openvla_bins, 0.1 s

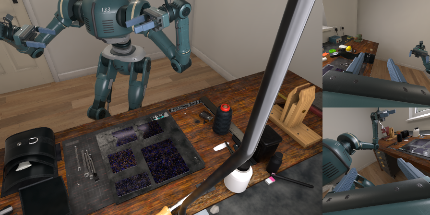R -514 -313 992, 99 12 9, -3 72 -70, 110. L -100 -290 784, -85 44 -28, -50 -54 68, 62. Camera 649, -2 -76 -64

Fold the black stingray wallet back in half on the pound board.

128 128 128 128 128 128 255 134 146 123 130 127 123 145
